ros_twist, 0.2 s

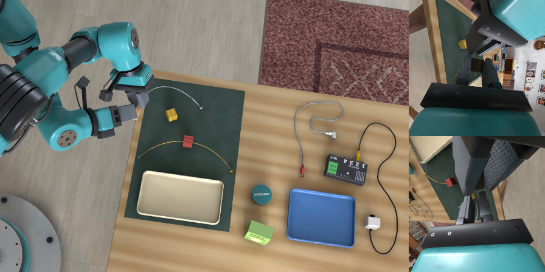R 672 52 847, 5 -47 -88, -73 58 -36, 14. L 629 25 859, 91 9 -40, 40 -45 80, 24. Camera 516 -551 2142, 20 32 -93, 92 -39 6

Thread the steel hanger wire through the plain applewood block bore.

right_twist: {linear: {x: 0.011, y: 0.009, z: 0.002}, angular: {x: 0.21, y: 0.11, z: -0.17}}
right_gripper: {position: 0.018}
left_twist: {linear: {x: 0.000, y: 0.000, z: 0.000}, angular: {x: 0.00, y: 0.00, z: 0.00}}
left_gripper: {position: 0.000}
